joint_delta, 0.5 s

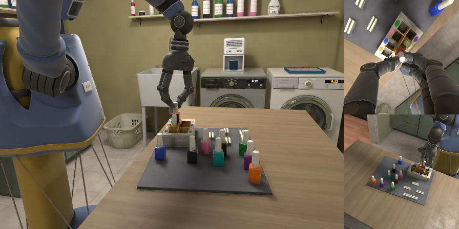R joints -23 140 36 130 -66 40 -42, 529 -307 130, -12 -5 -99, -90 -40 14, 5, tips 0 -15 176, 15 15 178, -15 11 177. Torso joints 487. Base. Camera 506 -1176 348, 1 96 -29, 100 -2 -3

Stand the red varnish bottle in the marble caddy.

R470477531507479475507495t500505498i500494498m500500500 B500500500
